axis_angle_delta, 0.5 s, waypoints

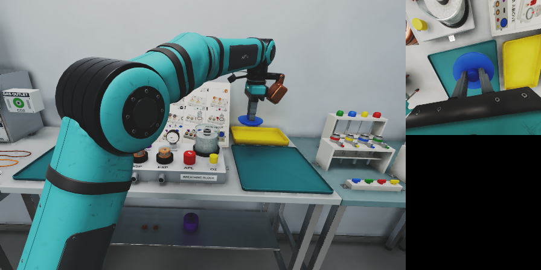R 568 -643 188, 0 -1 -100, 96 -29 0, 25. Camera -76 -241 436, 86 -29 -41, -30 -95 4

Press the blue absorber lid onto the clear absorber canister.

position: 1.8 14.8 -0.5; rotation: 0.98 -0.20 -0.02 0.2; gripper: 2.3
